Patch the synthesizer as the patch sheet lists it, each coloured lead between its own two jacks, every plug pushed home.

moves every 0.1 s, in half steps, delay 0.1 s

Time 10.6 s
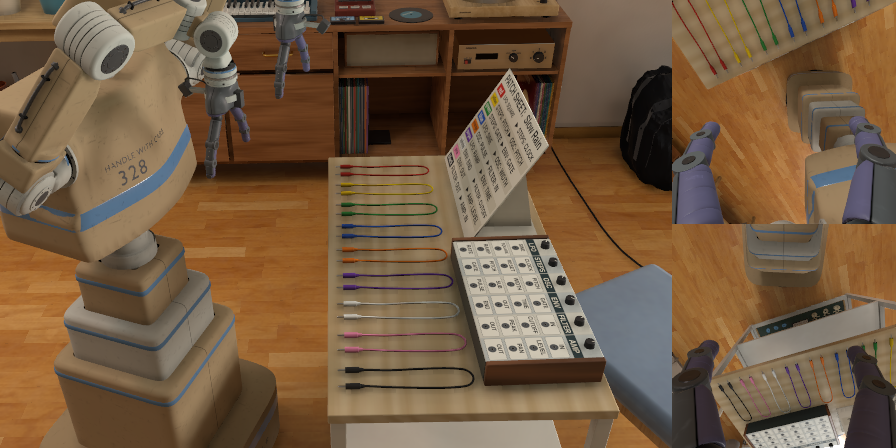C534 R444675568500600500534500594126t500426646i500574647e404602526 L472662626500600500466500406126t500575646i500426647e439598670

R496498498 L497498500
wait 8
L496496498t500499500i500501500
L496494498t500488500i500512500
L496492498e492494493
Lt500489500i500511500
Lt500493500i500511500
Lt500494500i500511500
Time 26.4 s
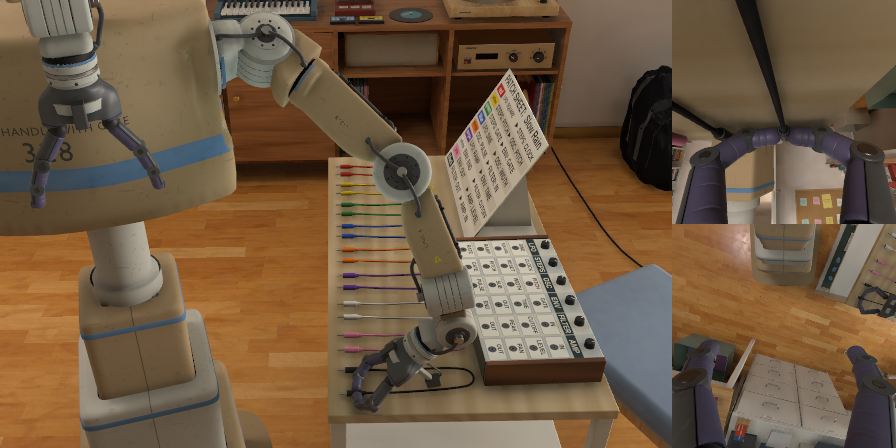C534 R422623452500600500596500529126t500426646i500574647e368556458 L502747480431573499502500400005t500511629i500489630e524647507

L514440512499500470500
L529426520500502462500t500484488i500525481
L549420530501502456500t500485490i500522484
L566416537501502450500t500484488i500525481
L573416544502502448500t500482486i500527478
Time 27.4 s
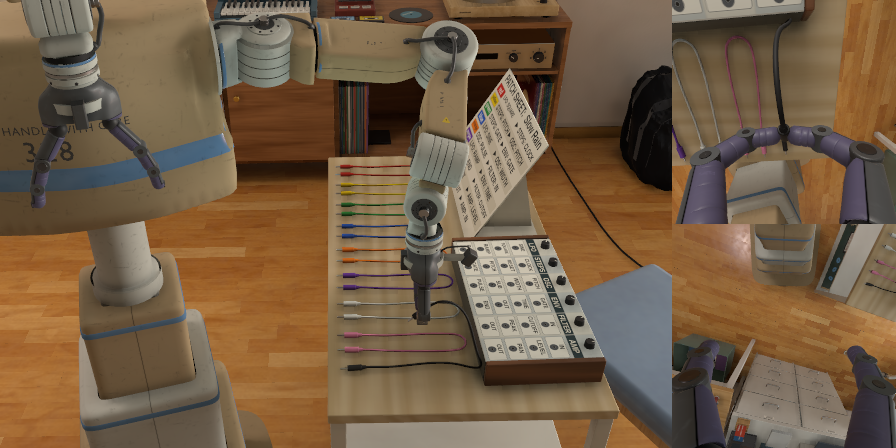C534 R422623452500600500596500529126t500426646i500574647e367555458 L536713497510599498501498400005t500511629i500489630e540615542

L570482539503502446500
L568492540502500448500
L568496540500500446500
L566500537502502448500
L557510533502502452500
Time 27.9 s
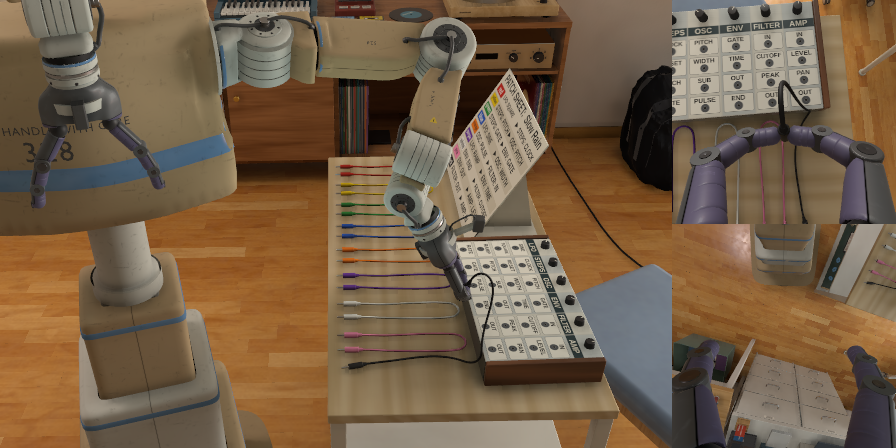C534 R422623452500600500596500529126t500426646i500574647e367555458 L557710507555583499499499400005t500511630i500489630e540617543

L549522530500500459500
L533538522500500472500
L517550515502500483500e499530473
L505548506e498526468
L498534501
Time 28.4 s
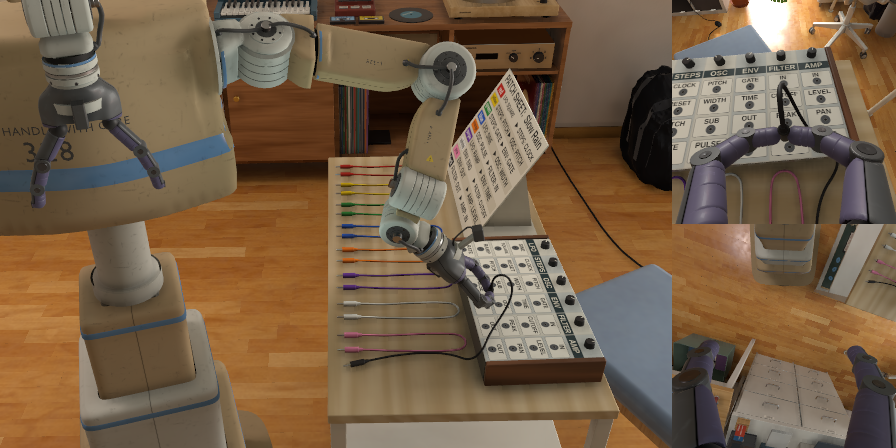C534 R422623452500600500596500529126t500426646i500574647e367556458 L566720511573568500499500400005t500511630i500489630e539624537

L496518501t500483488i500525481
Lt500485489i500523483
Lt500488492i500518488
Lt500492494i500513492
hold
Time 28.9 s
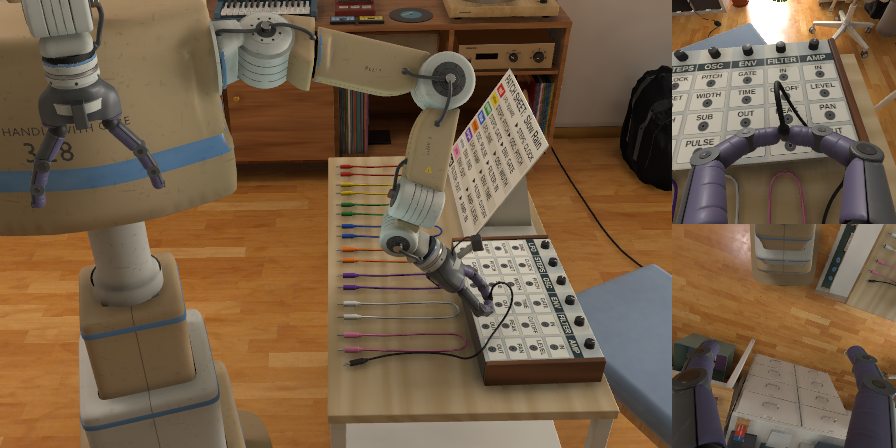C534 R422623452500600500596500529126t500426646i500574647e367556458 L566723511573568499499500400005t500511630i500489630e539625536

hold
L497496500
hold
hold
L495508494500500503500
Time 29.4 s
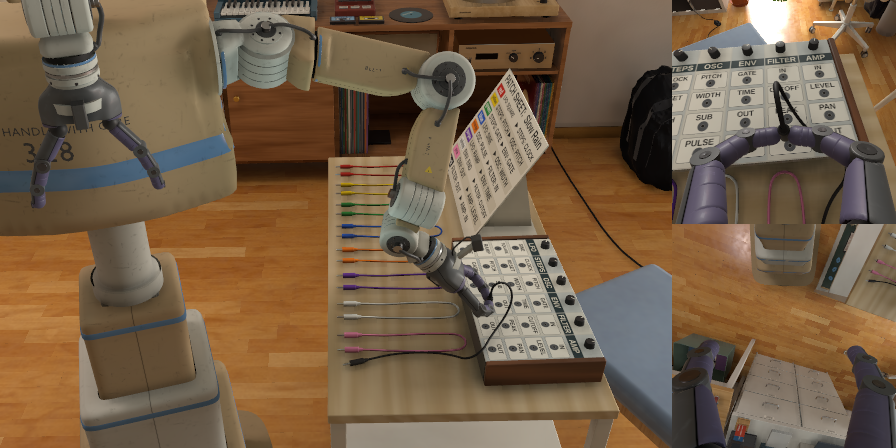C534 R422623452500600500596500529126t500426646i500574647e367556458 L566723511573568499499500400005t500511629i500490630e539625536

L493520491502500506500
L492522493
L495518497502500503500
L497514500
L497510500
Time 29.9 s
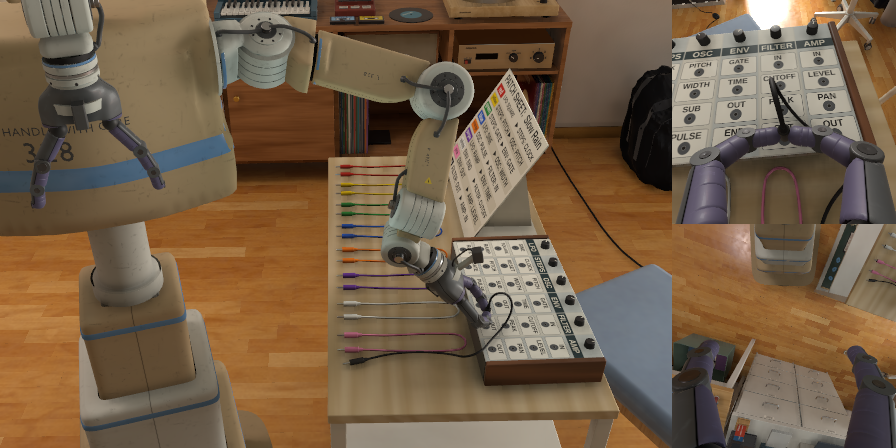C534 R422623452500600500596500529126t500426646i500574647e367556458 L565729510570571501499502400005t500511629i500490630e538628532

L496506501
L497506502t500491494i500514491
Lt500489493i500517489
Lt500491494i500515491
Lt500489493i500517489
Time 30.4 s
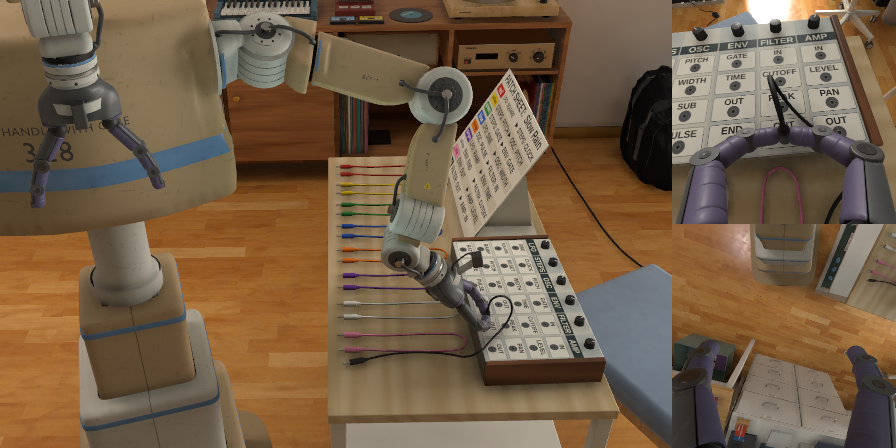C534 R422623452500600500596500529126t500426646i500574647e367556458 L565731510570571501499502400005t500511629i500489630e538629531

L497498500t500487491i500520486
Lt500484489i500524482
L497504500t500483488i500526480
L497508500t500482487i500527479
L497508500
L497506500
L498508501
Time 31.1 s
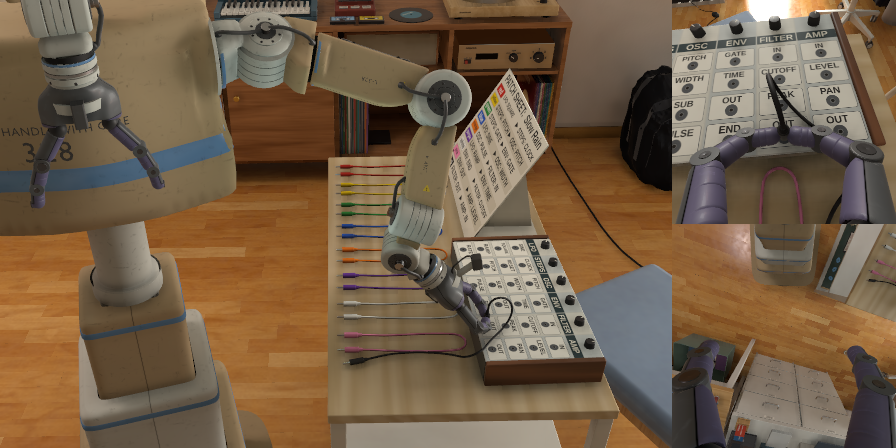C534 R422623452500600500596500529126t500426646i500574647e368556458 L565732510571571501499502400005t500511629i500489630e538630530

L500510500498500501500
L500512500
L500510500
L500510500
L500512500
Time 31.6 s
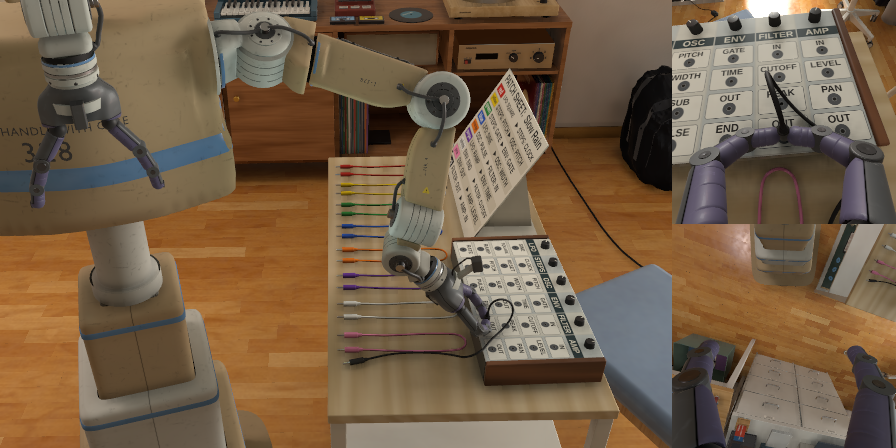C534 R422623452500600500596500529126t500426646i500574647e368556458 L565733510571571500499501400005t500511629i500489630e537631530

L500514500
L500514500
hold
hold
hold
L498504501t500491495i500516491
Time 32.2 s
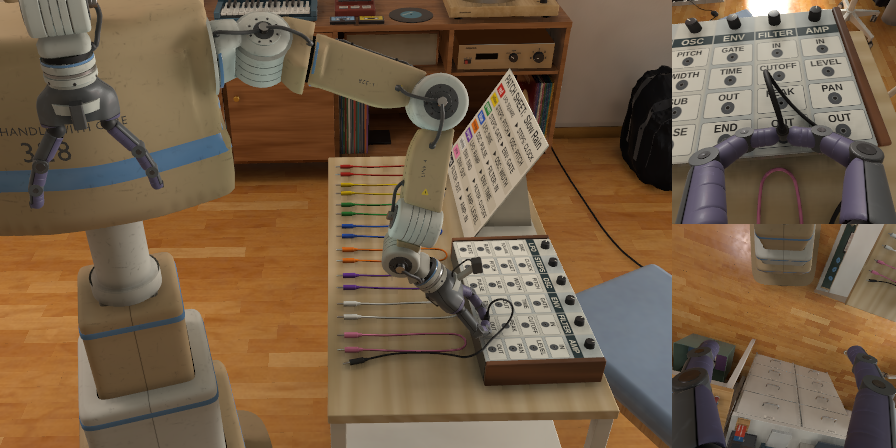C534 R422623452500600500596500529126t500426646i500574647e368556458 L565734510571571500499501400006t500511628i500488630e537631530

L498496501t500500501i500501500
Lt500502500i500498500
L500496500t500504500i500496500
Lt500504500
hold
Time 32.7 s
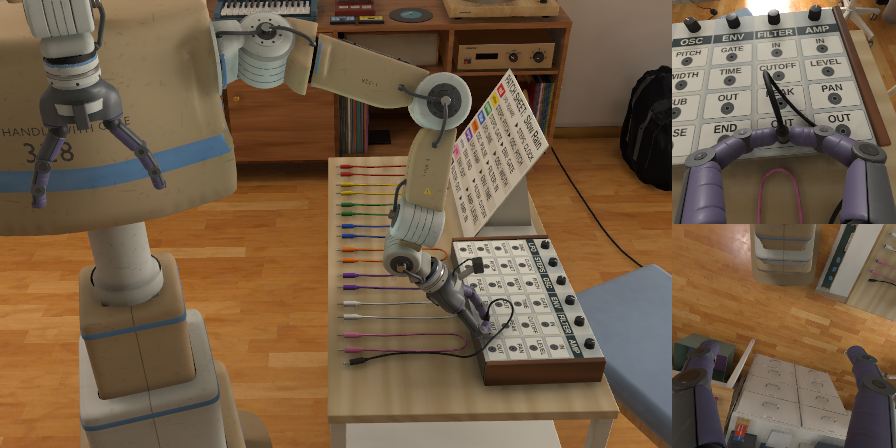C534 R422623452500600500596500529126t500426646i500574647e368556458 L566734509570571500499501400012t500514629i500486630e537631530

hold
Lt500501500i500499500
Lt500502501
hold
Li500499501
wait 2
L497476502t500511501i500488500
L497456502500500503500t500517502i500483501
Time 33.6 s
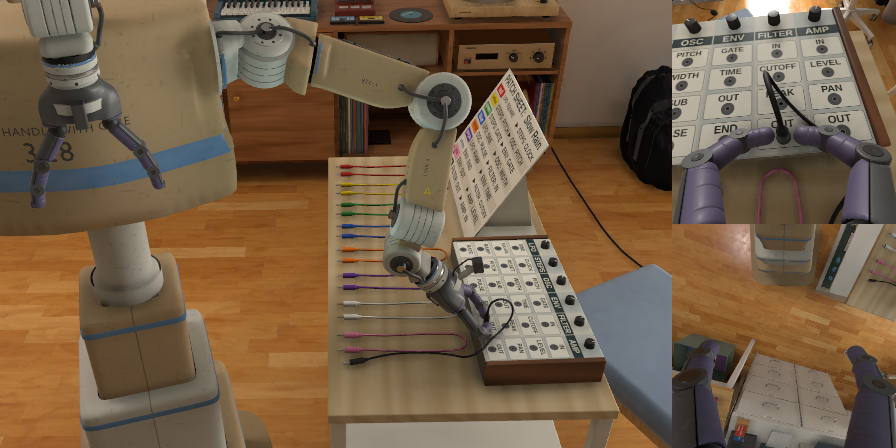C534 R422623452500600500596500529126t500426646i500574647e367556458 L566732510570571500499502400020t500519630i500482631e538630531

L498440501499498506500
L498434501499498508500
L492432499498498510500
L478436498497496515500
L451448493497494528500
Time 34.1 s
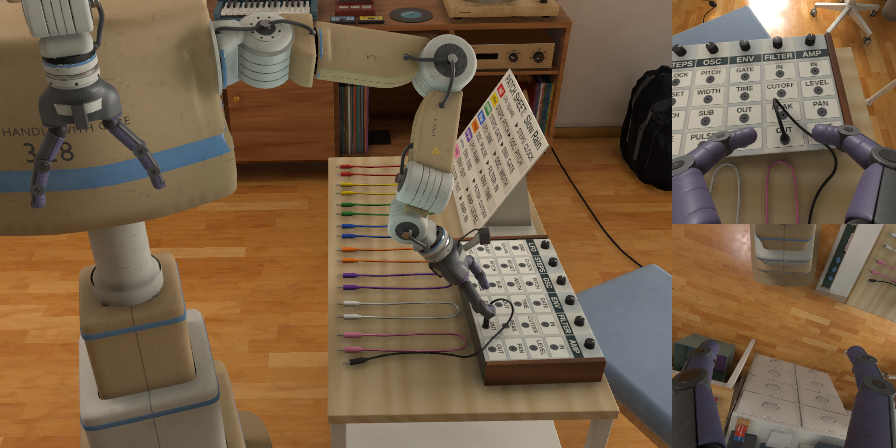C534 R422623452500600500596500529126t500426646i500574647e367556458 L563716509563578500501499400050t500534632i500467632e540619542

L426460488494494538500
L409468486493492546500
L405476487494490551500
L403488485494490553500
L408502484493490552500t500494498i500506499
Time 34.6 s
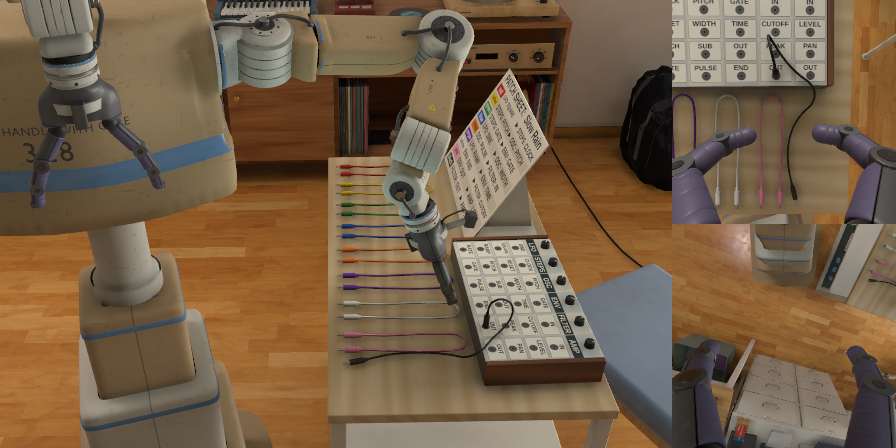C534 R422623452500600500596500529126t500426646i500574647e367556458 L540709506526597498509496401050t500534632i500467632e539614549

L416516485493490552500t500488498i500512499
L423530487494490553500
L429544488491492553500t500491500i500512500
L433554487491492553500t500495498i500507496
L437560489491490553500t500499500i500504500
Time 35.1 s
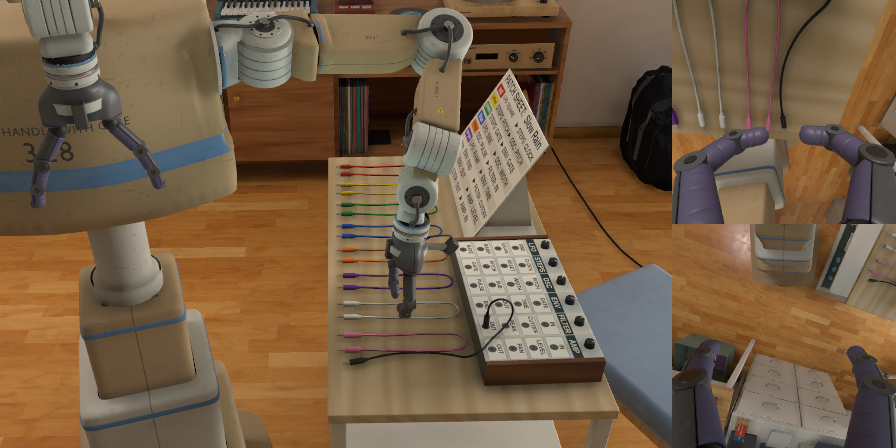C534 R422623452500600500596500529126t500426646i500574647e367556458 L519719502479597493520497402023t500520630i500481630e539615548

L441562491490490549500t500500501i500502500
L448556493491492543500t500499501e502536455
L459546494493494536500t500497500
L472532497494496525500t500493497i500511495
L478522502495496517500t500499500i500501500
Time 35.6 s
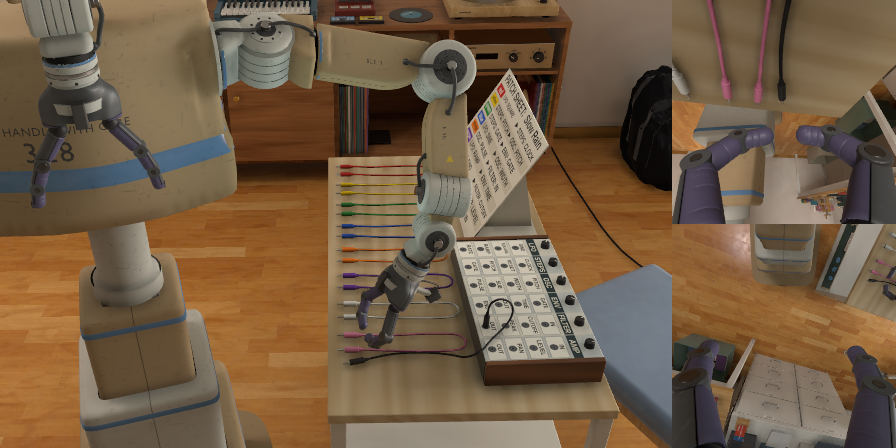C534 R422623452500600500596500529126t500426646i500574647e367556458 L506733500446583485527500404016t500517629i500485630e539624538

L488508502t500495498i500508497
L496502501t500502501i500495502
L498498501500500500500t500501501i500496502
hold
hold
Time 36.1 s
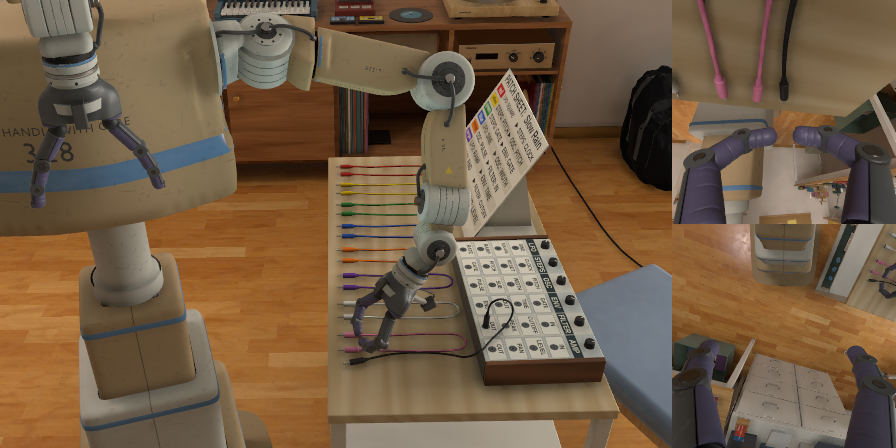C534 R422623452500600500596500529126t500426646i500574647e367556458 L505734499444581483528500404015t500517630i500485630e539625537

L497514500499502506500
L496532498497502512500
L498546497495502517500
L498548497495502517500
L498536494496502514500
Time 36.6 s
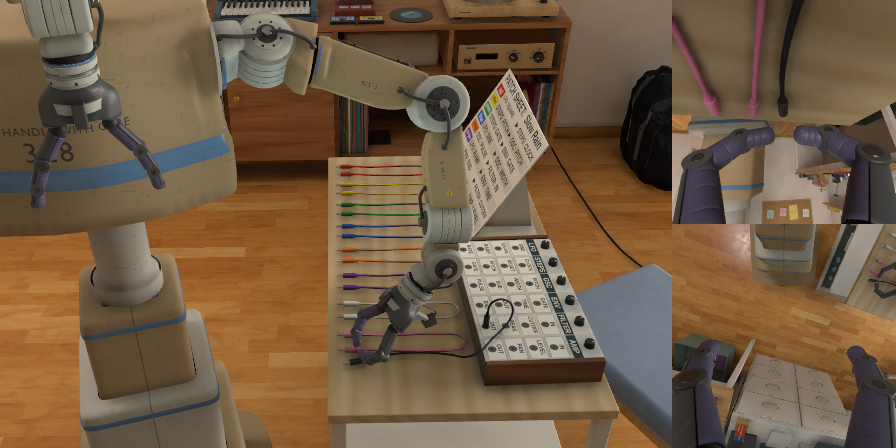C534 R422623452500600500596500529126t500426646i500574647e367556458 L505743499434573483526501403016t500517630i500484631e536636530

L500522487496500508500
L503510482
L507504479
L506506482
L506508488
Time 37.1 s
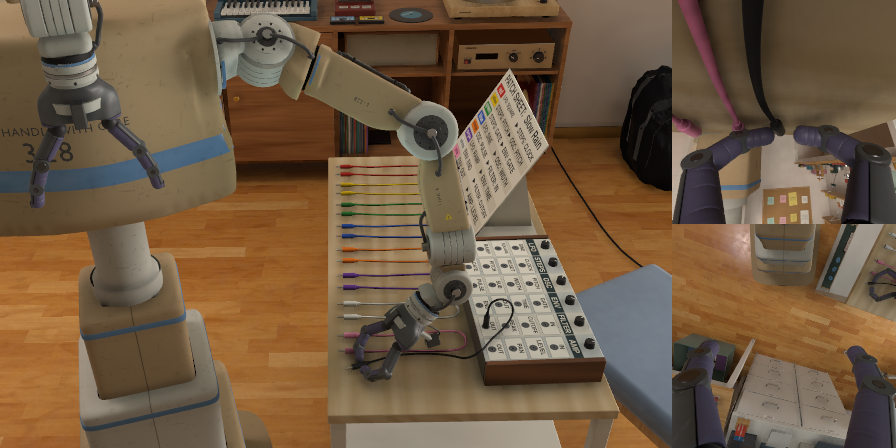C534 R422623452500600500596500529126t500426646i500574647e367556458 L506747494431570482526501403016t500517630i500484630e533642525

L502506496
hold
L498500501t500501501i500499501
hold
Lt500502501
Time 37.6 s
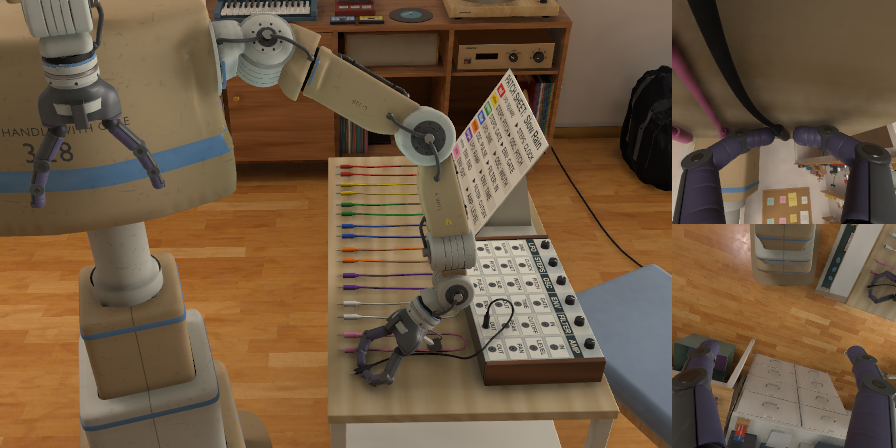C534 R422623452500600500596500529126t500426646i500574647e368556458 L506748493431570482526500403016t500516629i500484630e532643525

Lt500496501i500504501
hold
hold
Lt500497500i500505500
Lt500497500i500501500
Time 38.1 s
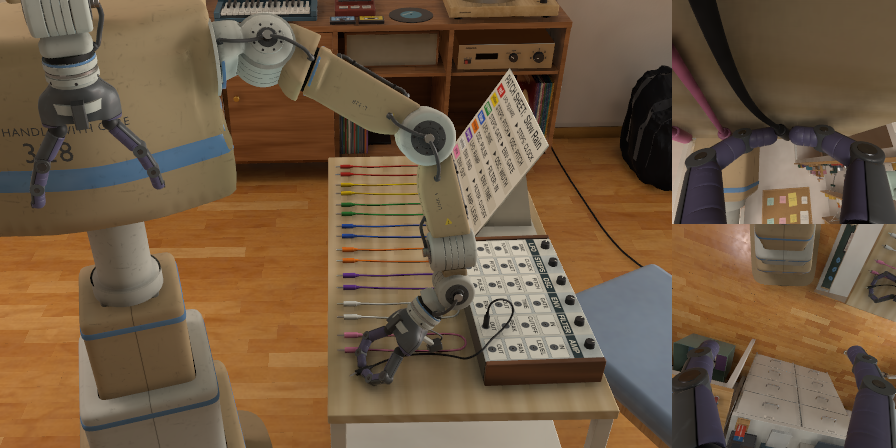C534 R422623452500600500596500529126t500426646i500574647e368556458 L506748493431571482526500403009t500513630i500487631e532643525

Lt500499499i500505498
Lt500492494i500515490
Lt500486489i500525482
Lt500483488i500525481
Lt500482488i500526481
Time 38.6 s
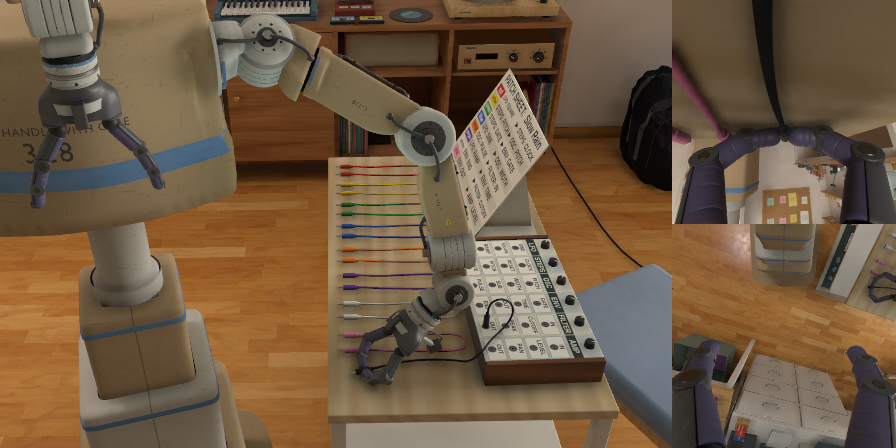C534 R422623452500600500596500529126t500426646i500574647e368556458 L506748493432571482526500403006t500512629i500489629e532643524

hold
hold
Li500527480
L498496504
L500482503502502490500
L504462502503502482500
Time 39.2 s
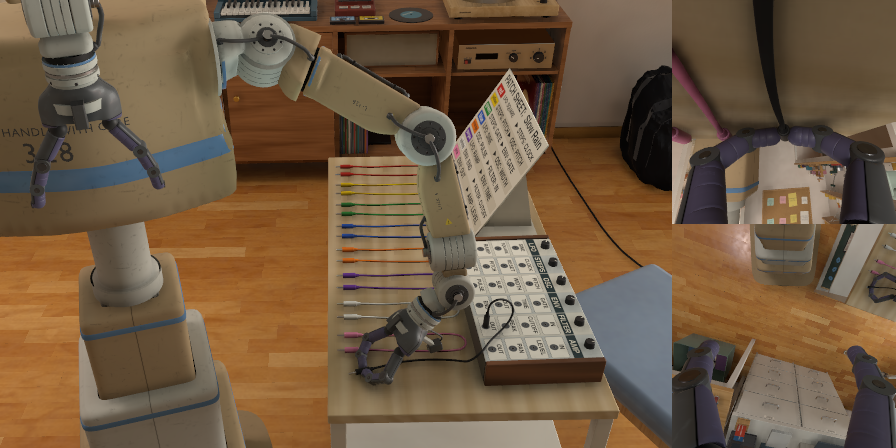C534 R422623452500600500596500529126t500426646i500574647e368556458 L506748493432571482526500403005t500511630i500490630e533641525

L521440501505504471500t500485489i500523484
L545426502506504462500t500488492i500518488
L573422505508506455500t500487491i500519487
L592422506508506453500t500485489i500522484
L603420504508506450500t500484488i500524482
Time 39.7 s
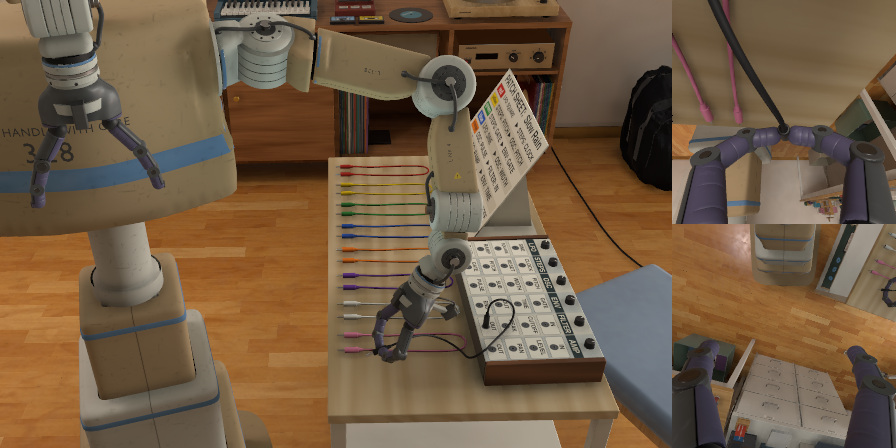C534 R422623452500600500596500529126t500426646i500574647e367556458 L520731493459590488522497402005t500511630i500490630e540620536

L606422505508506450500t500482486i500526479
L605432503510506448500
L607442502510506446500t500480485i500528478
L605454503510506446500
L605466503509506447500
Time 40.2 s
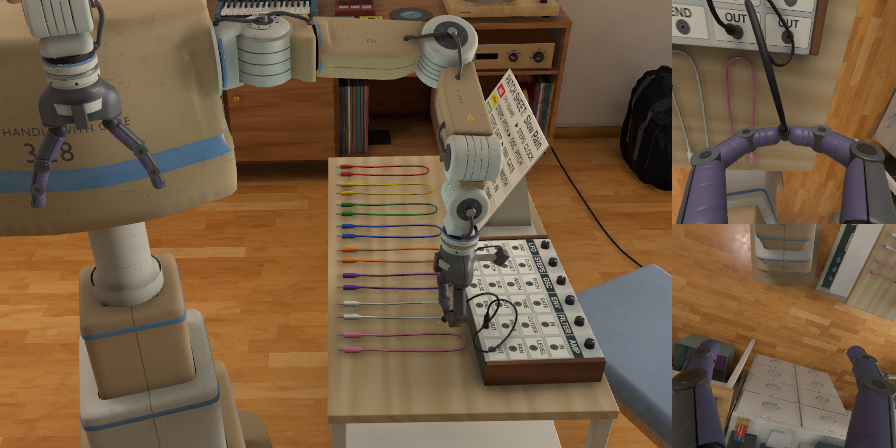C534 R422623452500600500596500529126t500426646i500574647e367556458 L550714495505600496514495401005t500511630i500489630e540614542

L603478504507506445500
L601488504509506444500
L601496504509506444500e502506465
L598500504507504445500
L592504503506504449500
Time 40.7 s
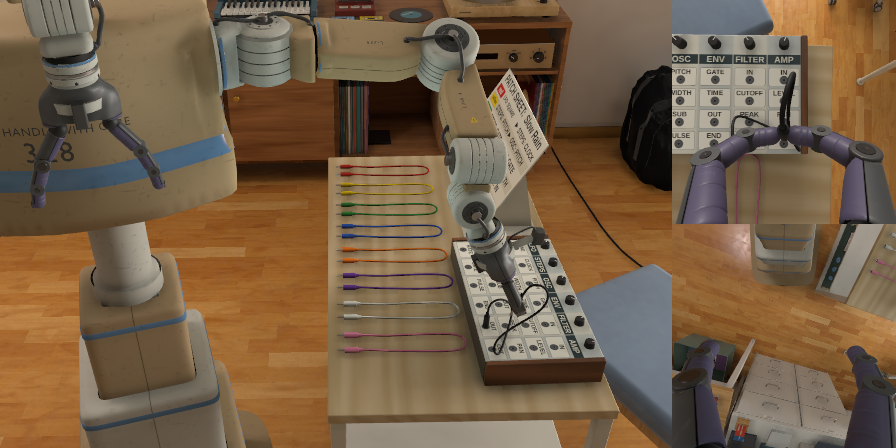C534 R422623452500600500596500529126t500426646i500574647e367555458 L580711496551586502507498400005t500511630i500489631e540615535

L572516504506504459500
L548534502503504472500
L527550502502502483500
L510548502
L500538500
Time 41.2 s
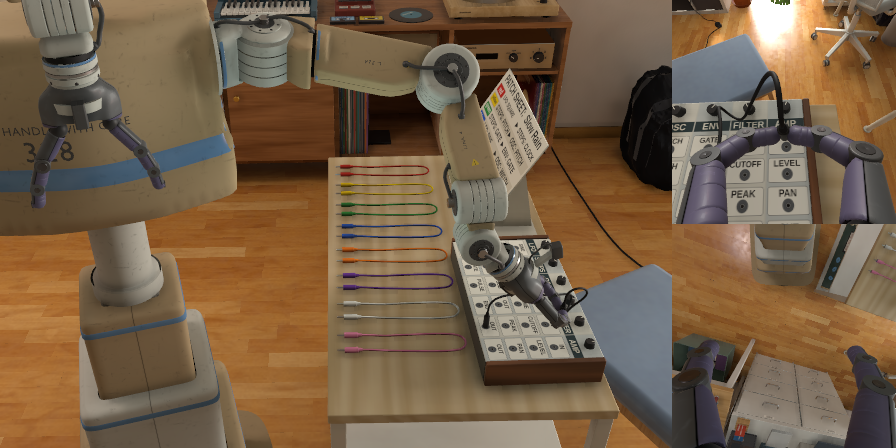C534 R422623452500600500596500529126t500426646i500574647e367555458 L595719496572569504505501400005t500511630i500489631e539623525

L496518501
Lt500484488i500525483
Lt500487491i500520487
Lt500490494i500515492
L497498500
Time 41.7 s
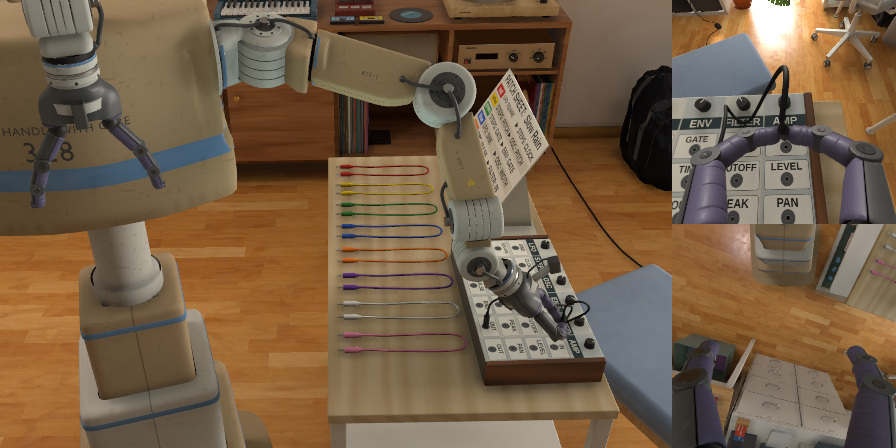C534 R422623452500600500596500529126t500426646i500574647e367555458 L595723496572569503504500400005t500511630i500490631e538625524

L494508499500500503500t500490493
L490518500502500506500
L490520500
L493518501
L494514502
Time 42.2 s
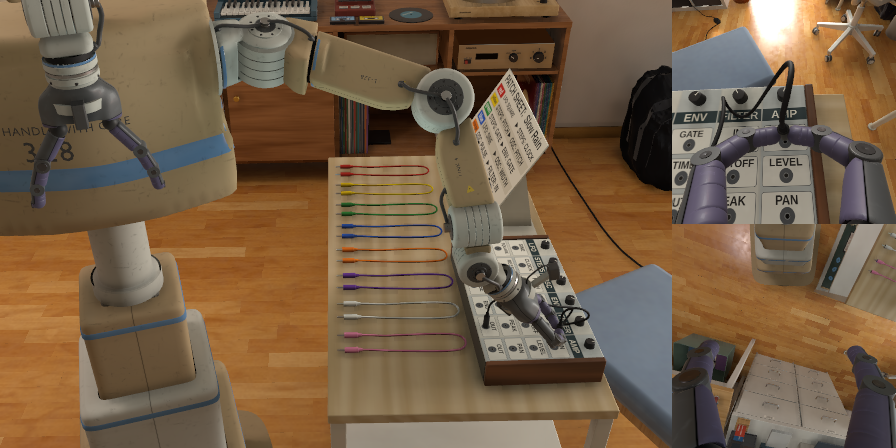C534 R422623452500600500596500529126t500426646i500574647e367555458 L594728496570571504504501400005t500511630i500489631e537628521

L497508502
L498506501t500490494i500516491
L498504501
hold
Lt500489493i500517489
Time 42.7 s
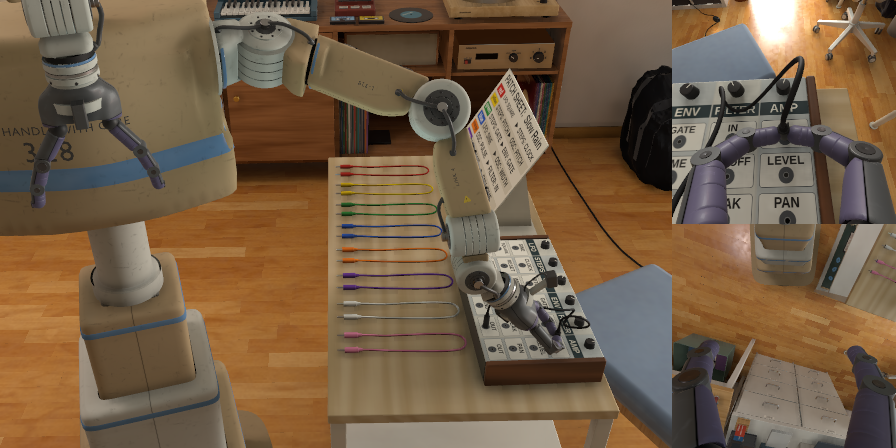C534 R422623452500600500596500529126t500426646i500574647e367555458 L594731496571571504504502400005t500511630i500489631e536630520

L497498500t500487491i500520486
Lt500485490i500523484
Lt500483487i500526480
L497502500t500481485i500528477
L496508501t500480485i500530476
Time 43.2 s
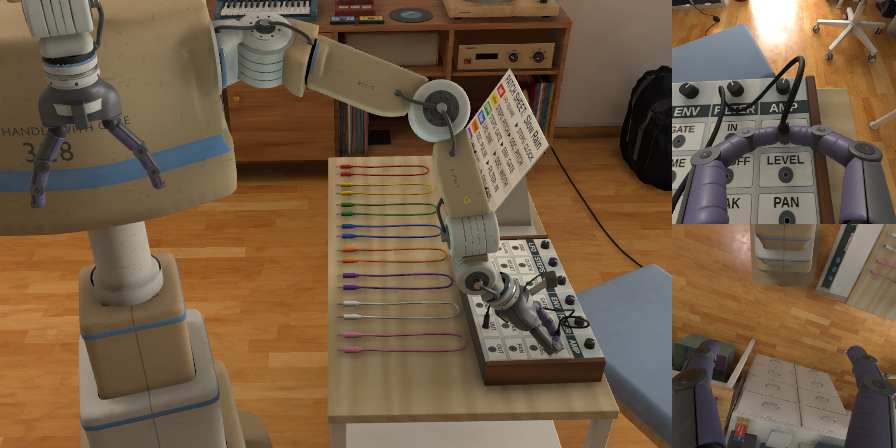C534 R422623452500600500596500529126t500426646i500574647e367555458 L594731496571571504504502400005t500511630i500489631e536630519

L496508501
L498506501
L498508501
L498510501
L501510502
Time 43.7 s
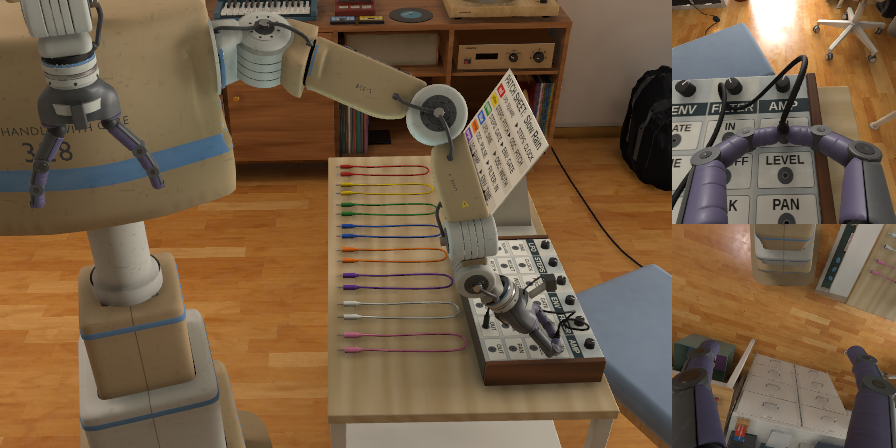C534 R422623452500600500596500529126t500426646i500574647e368556458 L594732496571571504504502400005t500510630i500489631e535632518

L501508502
L501510502
L501512502
L501514502
L501516502
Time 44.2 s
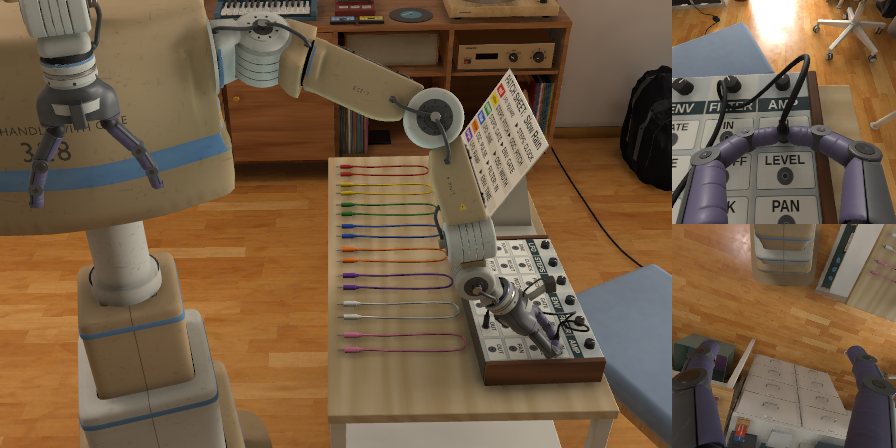C534 R422623452500600500596500529126t500426646i500574647e368556458 L594733496571571504504501400005t500510630i500489631e535633518

L501514502500500503500
hold
hold
L501506502t500481486i500530477
L501498502t500486490i500523484
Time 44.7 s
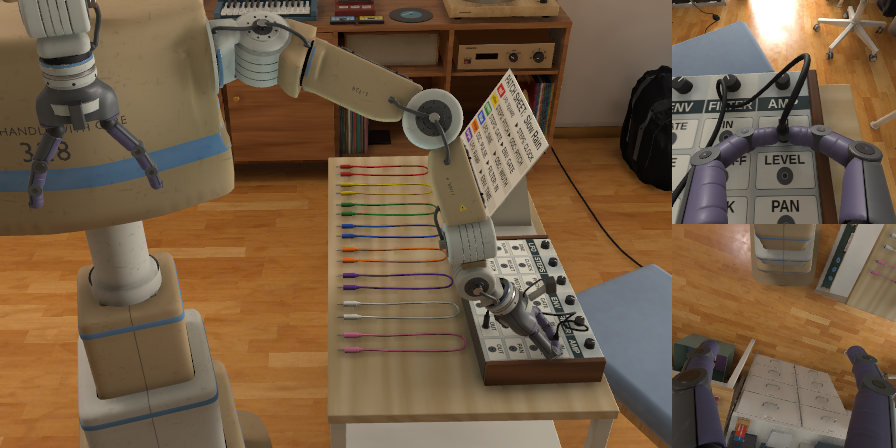C534 R422623452500600500596500529126t500426646i500574647e368556458 L594733496570571504505501400005t500510630i500489631e535633518

L501496502t500497497i500508495
Lt500506500i500496500
Lt500507500i500494500
Lt500507501i500493501
Li500494501
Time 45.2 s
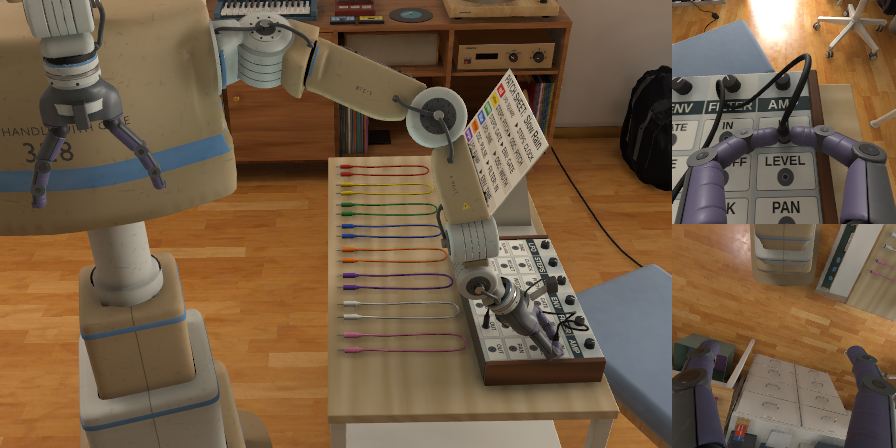C534 R423623452500600500596500529126t500426646i500574647e368555458 L594734496570571504505501400014t500516630i500486630e535632518

Lt500501500i500498500
Lt500499500i500501500
hold
L498486501t500511501i500489500
L498468501500500503500t500516502i500484502
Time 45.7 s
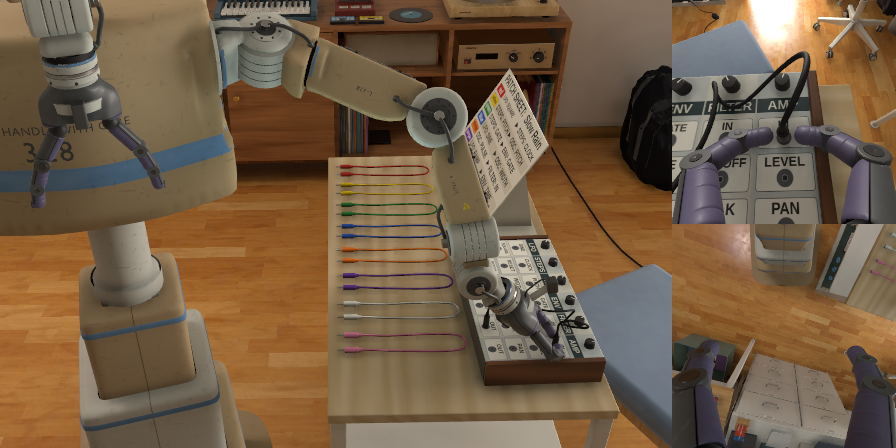C534 R422623452500600500596500529126t500426646i500574647e367555458 L594733496570571504504501400018t500517630i500483631e535632519

L497450502i500485501
L497438502499502506500
L494434502499500508500
L488432502500500510500i500499500
L468442505500500516500
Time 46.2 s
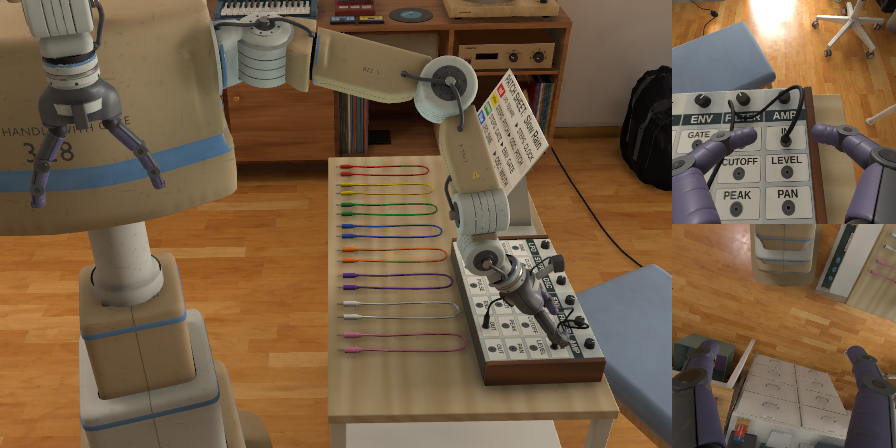C534 R422623452500600500596500529126t500426646i500574647e367555458 L593719496566575504504501400050t500533632i500467632e540620529

L439450508499500524500
L412460512499500534500
L392468515498500540500
L383474517500500541500
L380478517499500544500
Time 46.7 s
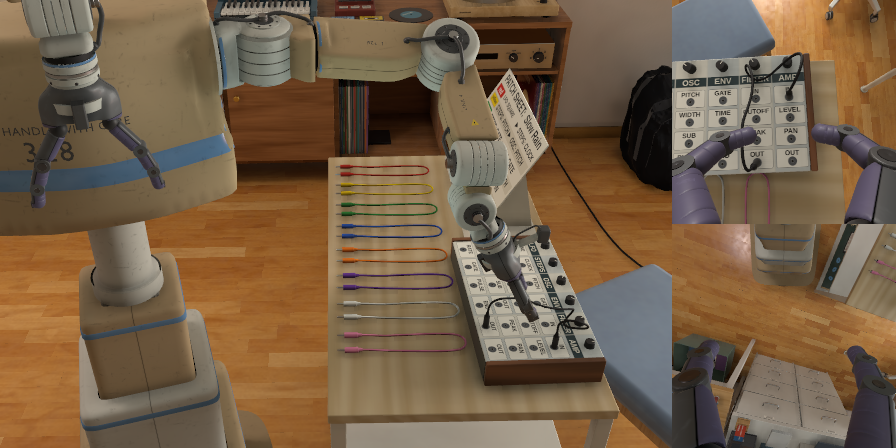C534 R422623452500600500596500529126t500426646i500574647e367555458 L572709498543590502503500400050t500533632i500467632e540613543

L380484517501498546500
L379488518501498546500
L377498516499500547500t500488498i500512499
L377512516499500550500
L384532516500500551500
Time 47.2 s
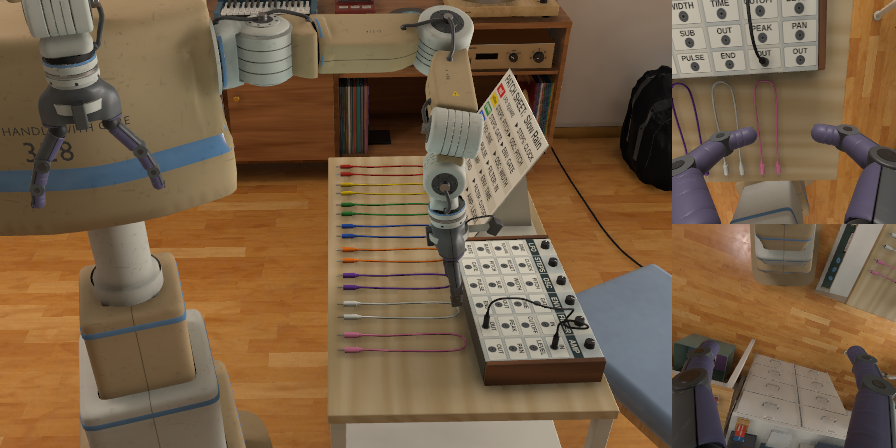C534 R422623452500600500596500529126t500426646i500574647e367555458 L540707502504600500502500400039t500528631i500472632e539612549

L393554514498500552500t500496499i500506499
L403572513498500552500t500498500i500506499
L413580513497500551500
L426576510498500545500t500498500
L436566510497500538500t500497500i500502500e499540442
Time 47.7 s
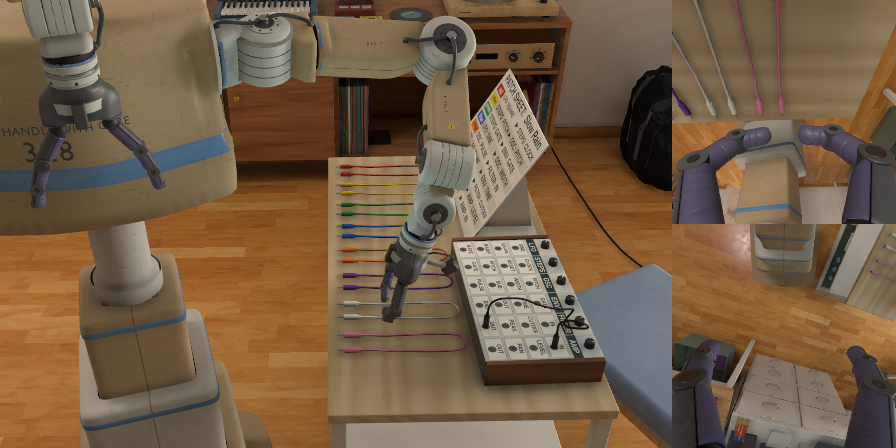C534 R422623452500600500596500529126t500426646i500574647e367555458 L513724505459591500502501400022t500521630i500482630e540619540

L449552510498500530500t500501500
L467534506498498520500t500498498i500507497
L479518506499498511500t500498500i500500501
L490506503t500496499i500505498
Lt500499501i500497501
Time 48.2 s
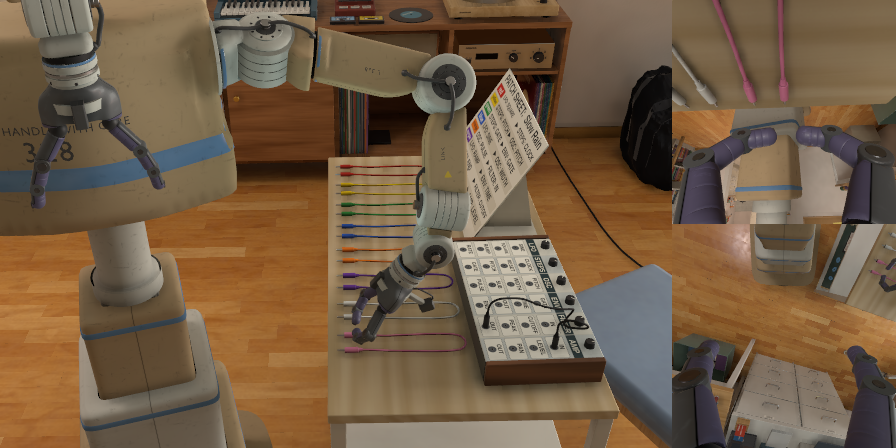C534 R422623452500600500596500529126t500426646i500574647e367555458 L503734507441581499502500400015t500518629i500486630e539625533

hold
hold
L497514502499500506500i500498501
L496532501500500513500
L496544498499498518500
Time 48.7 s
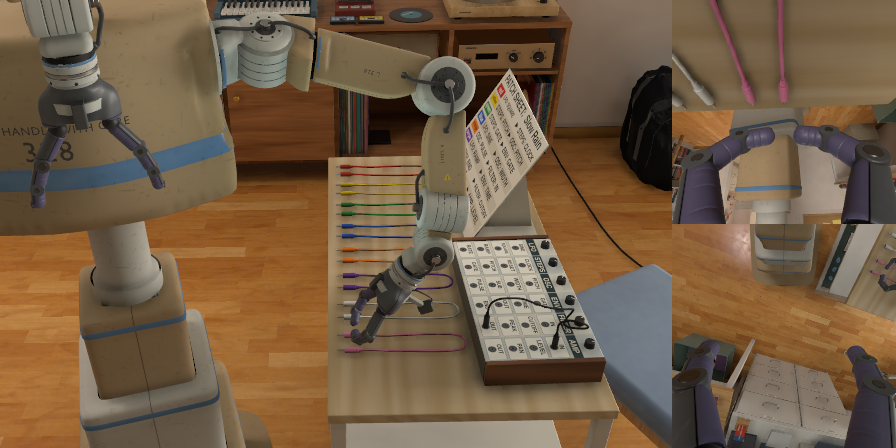C534 R422623452500600500596500529126t500426646i500574647e367555458 L502737507439579499502500400017t500517630i500484630e538629530

L498548497499498518500
L499538493498498514500
L499522486499498508500
L497512487
L497508490
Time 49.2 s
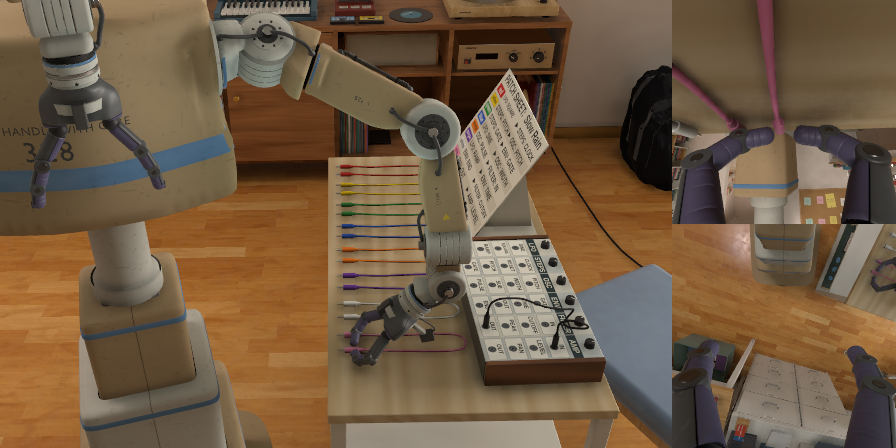C534 R422623452500600500596500529126t500426646i500574647e367555458 L502747504429570498503500400017t500517630i500483631e532641523

L499504496
hold
hold
Lt500495501i500505501
Li500505500
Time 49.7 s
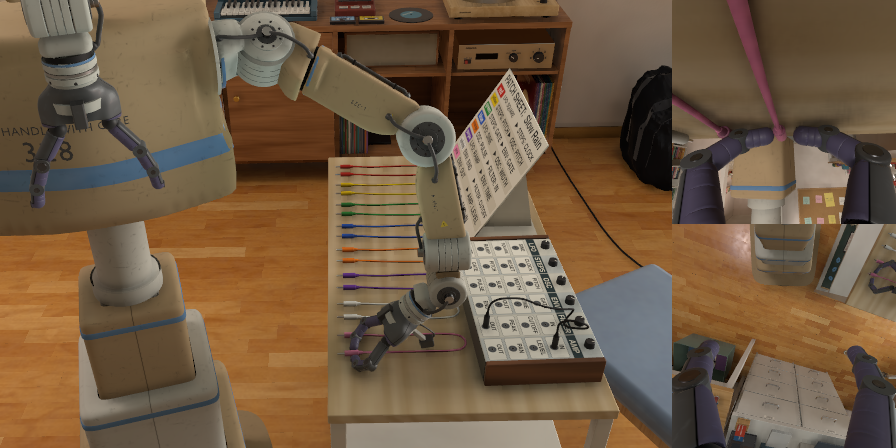C534 R422623452500600500596500529126t500426646i500574647e368555458 L502748503429570498504500400017t500517629i500483630e532642522

hold
Lt500497500i500505500
Li500500501
Lt500499498i500505497
Lt500492494i500516490
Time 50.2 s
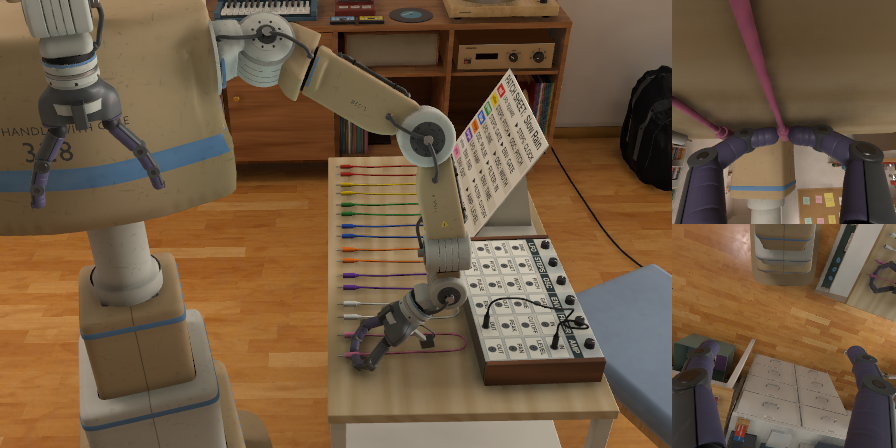C534 R422623452500600500596500529126t500426646i500574647e368555458 L502748503429570497504500400007t500512630i500488631e532642522

Lt500485489i500525481
Lt500483488i500526480
Lt500482488i500527480
hold
hold
